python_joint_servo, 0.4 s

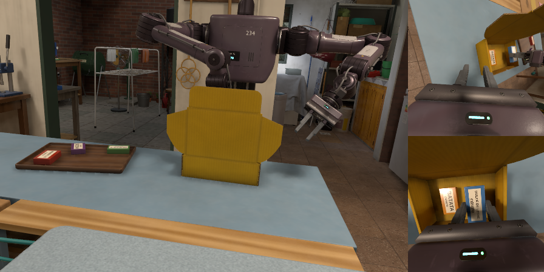R joints 93 20 -109 100 -69 -15 -10, 483 -43 897, 26 0 -97, -1 -100 0, 44. L joints 74 89 -92 118 -35 12 -70, 461 254 958, 39 -57 -72, -27 -82 50, 33. Torso joints 756. Base. Camera 1495 118 1200, -95 -18 -26, -20 98 6
right.servo_j([1.619, 0.348, -1.902, 1.747, -1.208, -0.268, -0.180])
right.gripper.move(0.044)
left.servo_j([1.294, 1.552, -1.607, 2.068, -0.619, 0.205, -1.216])
left.gripper.move(0.033)
torso.move(0.756)
base.move(0.000, 0.000, 0.000)

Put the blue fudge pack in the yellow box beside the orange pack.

right.servo_j([1.494, 0.319, -1.974, 1.636, -1.074, -0.355, -0.263])
right.gripper.move(0.041)
left.servo_j([1.294, 1.554, -1.608, 2.069, -0.618, 0.204, -1.216])
